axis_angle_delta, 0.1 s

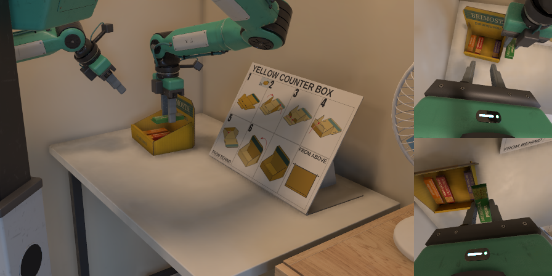R 552 -109 120, 0 -1 -100, -70 -72 0, 29. L 524 34 206, 53 -35 -77, -65 -75 -10, 35. Base. Camera -785 -590 594, 90 25 -36, 27 -96 1

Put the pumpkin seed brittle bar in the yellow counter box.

right position: 3.2 3.2 0.0; rotation: 0.23 -0.33 -0.91 1.1; gripper: 2.7
left position: 0.0 0.0 0.0
base: 0.0 0.0 0.0
